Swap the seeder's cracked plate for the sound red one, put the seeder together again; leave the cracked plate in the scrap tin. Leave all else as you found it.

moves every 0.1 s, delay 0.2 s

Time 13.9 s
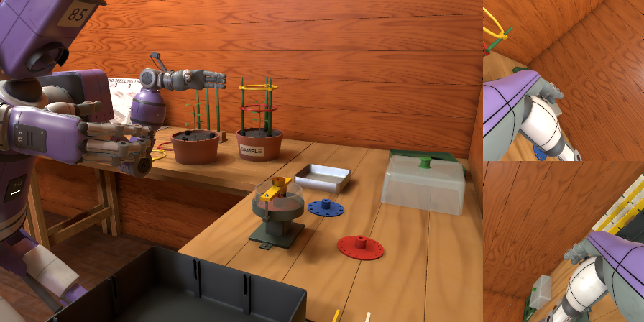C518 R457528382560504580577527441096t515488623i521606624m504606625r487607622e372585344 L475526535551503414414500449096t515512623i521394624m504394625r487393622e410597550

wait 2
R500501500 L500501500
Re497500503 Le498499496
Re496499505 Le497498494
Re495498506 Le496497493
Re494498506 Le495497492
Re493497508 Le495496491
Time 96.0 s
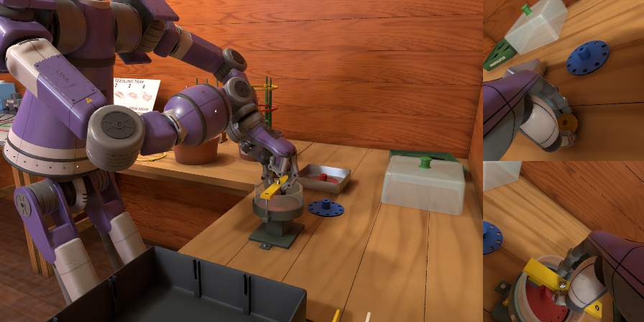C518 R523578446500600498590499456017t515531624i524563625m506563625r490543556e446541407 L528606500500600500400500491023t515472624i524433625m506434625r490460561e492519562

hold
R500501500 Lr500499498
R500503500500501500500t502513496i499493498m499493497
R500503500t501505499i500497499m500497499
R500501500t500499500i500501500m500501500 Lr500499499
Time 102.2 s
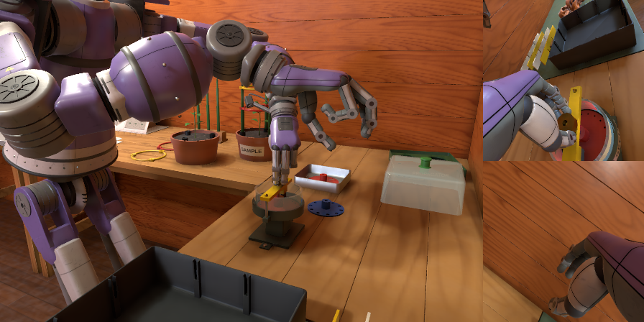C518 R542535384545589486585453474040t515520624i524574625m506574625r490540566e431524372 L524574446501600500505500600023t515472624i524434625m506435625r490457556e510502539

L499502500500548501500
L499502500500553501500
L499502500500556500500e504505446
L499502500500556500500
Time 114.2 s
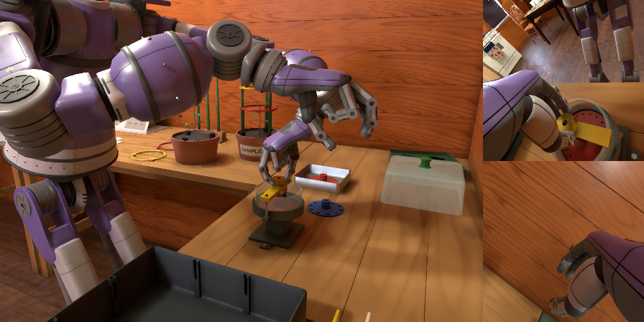C518 R542535384544589486585454474040t515520624i524574625m506574625r490540566e431524372 L524575446499600499600501508022t515472624i524434625m506435625r490457556e511508503

L501500501501528499500t500498500i500501500m500501500
L501500501501502499500t500501500i500499500m500499500
L501500501500473499500t500501500i500499500m500499500
L501501501500453500500t500502500i500498500m500498500e509501542
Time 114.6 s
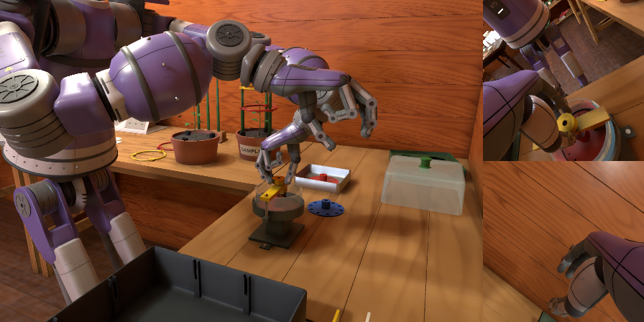C518 R542535384545589487585453474040t515520624i524574625m506574625r490540566e431524372 L524574446499600500594500466024t515473624i524433626m506434625r490457556e509506492

L501500501500444500500t501502500i500497500m500498500
L500499500500443500500t501505500i500495500m500494500r500501503
L500499500499442500500m500495499r500502506e501496560
L500500500499443501500r500502508
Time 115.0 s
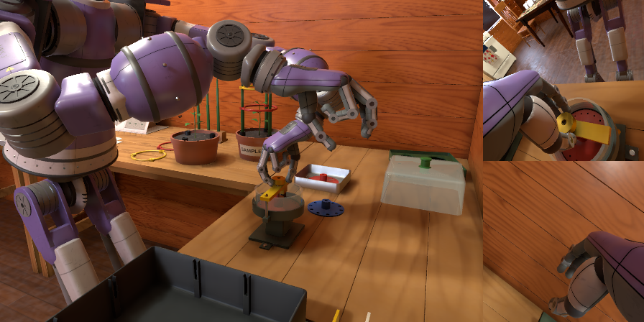C518 R542535384545589487585453474040t515520624i524574625m506574625r490540566e431524372 L524575446501600501595499532030t515475624i524430626m506431626r490457556e512507507

L500499500499443501500m501499500
L499500500499447500500r500501504e496481538
L499499500499459500500r500500503
L499499500499469500500
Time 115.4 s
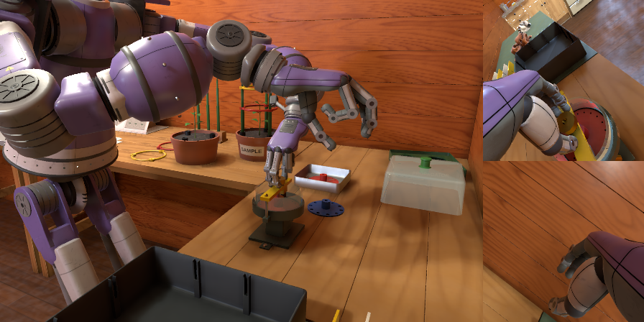C518 R542535384545589487585453474040t515520624i524574625m506574625r490540566e431524372 L524575446500600501541499591038t515479624i524427626m506426625r490459564e512505529

L499500500499472500500e500481506
L499499500499474500500e501480501
L499499500499473501500
L499500500500473501500
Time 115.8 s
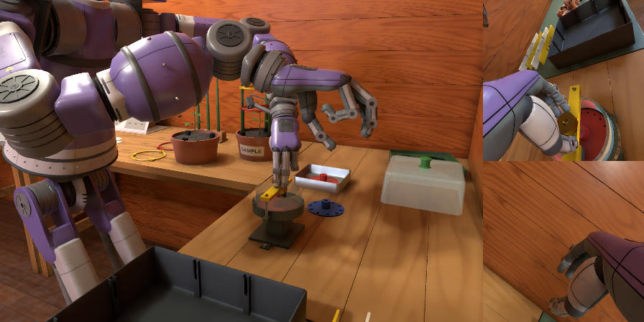C518 R542535384545589487585453474040t515520624i524574625m506574625r490540566e431524372 L524575446500600500491500600038t515480624i524427626m507427625r490459566e511493536

L500500500500472500500
L500500499500471500500
L500500499500463500500e500517494
L501500499500451500500
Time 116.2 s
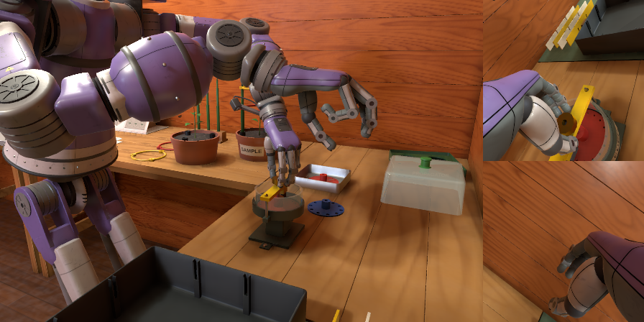C518 R542535384545589487585453474040t515520624i524574625m506574625r490540566e431524372 L524575447500600500457499590038t515480624i524427626m507427625r490459566e511496538

L501499499500445499500e504519470
L500500499500442499500
L500500499501443499500e503517453
L500501500501444500500t500498500i500503500m500502500
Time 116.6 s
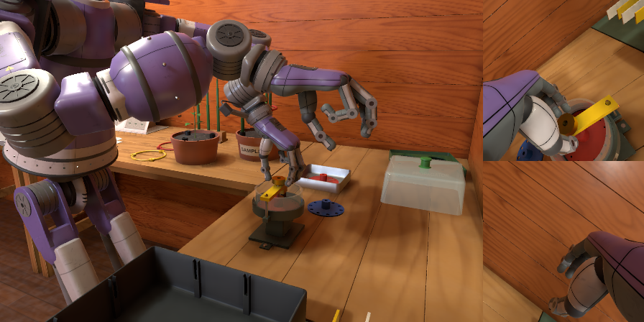C518 R542535384545588486585453474040t515520624i524574625m506574625r490540566e431524372 L524574446499600500408500540038t515480624i524427626m507427625r490459566e511504531

L500500500501454500500t500495500i500506500m500505500
L499501500501466500500i500506500e498510471
L499501500501480500500t500496500i500506500m500505500
Lt500501500i500506500m500505500
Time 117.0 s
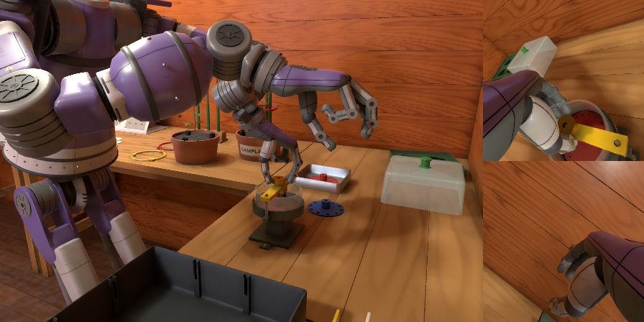C518 R542535384544589486585454474040t515520624i524574625m506574625r490540566e431523372 L524574446500600499405500469031t515477624i524431626m507430625r490459566e511512513

Lt500501500i500507500m500505500
Li499501499m500502500
L499500500500502501500t501492499i499505499m500502499r500500499
L499500500500518501500t501484496i498508497m499505497r500500497
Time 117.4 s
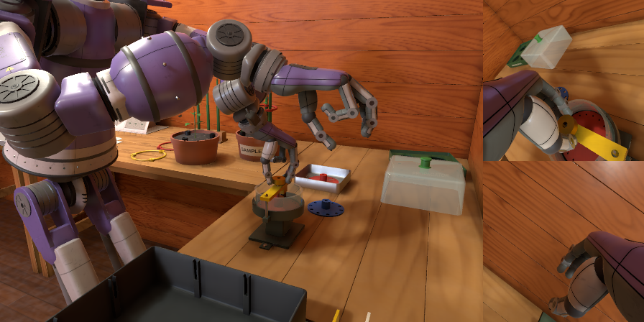C518 R542535384545588486585453474040t515520624i524574625m506574625r490540566e431524372 L524574446500600500410500457027t515477625i524436626m507435626r490459566e511513509

L500500500500538500500t502479494i498512496m499509496
L500500500500550500500r500500497e503483541
L500500500500554500500i498513496m500509497r500500497
L500500501499553500500t501481495e498481544
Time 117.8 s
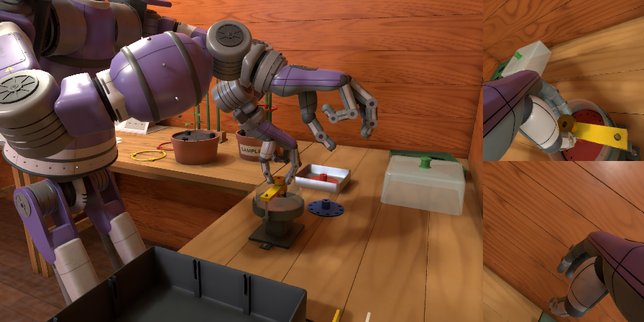C518 R542535384545588487585453474040t515520624i524574625m506574625r490540566e431524372 L524575446500600500400500502023t515474624i524435626m506435625r490459563e512509519

L500500501499554500500r500500497
L499500501499553501500
L499500501500552501500r500499497e497477520
L500500501499543500500e501472505
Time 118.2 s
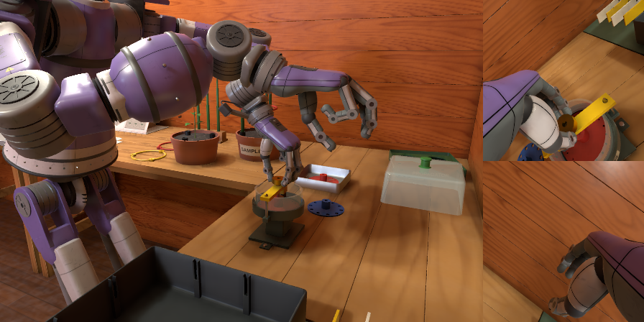C518 R542535384545589487585453474040t515520624i524574625m506574625r490540566e431524372 L524575446500600501431499572023t516473624i524435626m506435625r490459560e511501535

L500500501499533500500
L500500501500525501500t500481495r500499498
L501500501500523501500
L501500501500524500500e501497495
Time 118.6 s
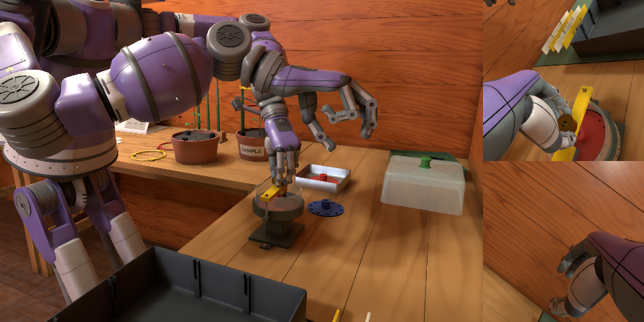C518 R542535384545589487585453474040t515520624i524574625m506574625r490540566e431524372 L523575446500600500476500597023t515473624i524435626m506435625r490458557e512491535

L502500501500525500500e499518502
L502500501500527500500e498531504
L501500501500528500500e498533500
L502500501500532500500
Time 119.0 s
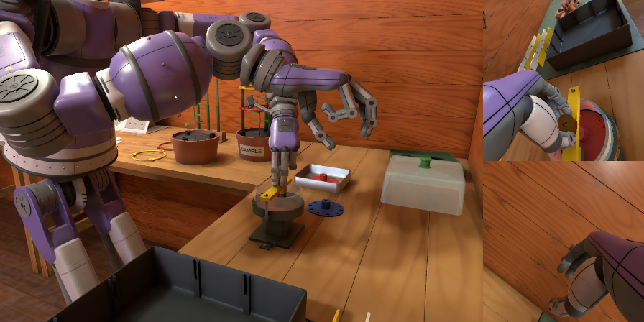C518 R542535384545589487585453474040t515520624i524574625m506574625r490540566e431524372 L524575446500600500513500599023t515473624i524435626m506435625r490458556e512496535

L502500501500542501500
L502500501500550501500
L502500500500554501500
L501500500500554500500e502505445
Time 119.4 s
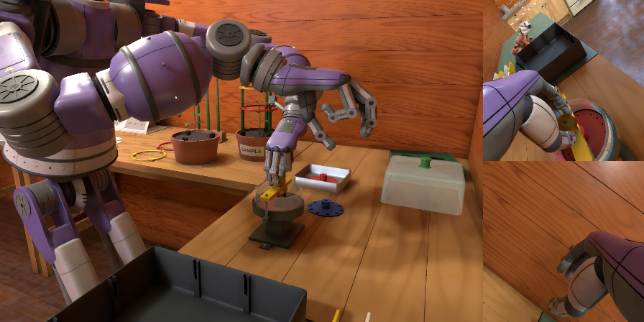C518 R542535384545588486585453474040t515520624i524574625m506574625r490540566e431524372 L523575446500600500558500582023t515473624i524435626m506435625r490458556e512504530

L501500500500552500500
L501500500500554500500e495497443
L501500500501553500500
L501500500501544500500t500490497i499508498m500505498
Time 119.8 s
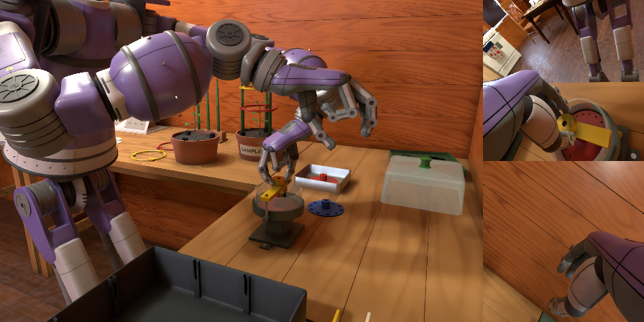C518 R542535384545588486585453474040t515520624i524574625m506574625r490540566e431524372 L523575446500600499599500516023t515473624i524435626m506435625r490458556e512507509

L501500500501527500500t500499500i500501500m500501500e494496475
L501500500501500500500t500501500i500499500m500499500
L501500500500471500500t500501500i500498500m500499500
L501501500500451500500t500502500i499498500m500498500e509502544
